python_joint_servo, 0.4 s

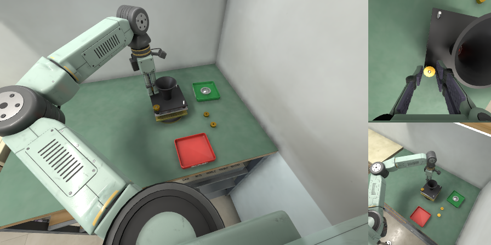R joints -46 102 80 92 75 99 30, 749 -18 116, -3 -4 -100, -98 -20 4, 31. Torso joints 597. Base. Head -15 52. Camera 229 -20 519, 60 -16 -79, -26 -96 0
arm.servo_j([-0.810, 1.779, 1.395, 1.607, 1.305, 1.727, 0.530])
arm.gripper.move(0.031)
torso.move(0.597)
base.move(0.000, 0.000, 0.000)
head.move(-0.266, 0.905)

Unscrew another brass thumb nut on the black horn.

arm.servo_j([-0.808, 1.767, 1.385, 1.609, 1.319, 1.739, 1.419])
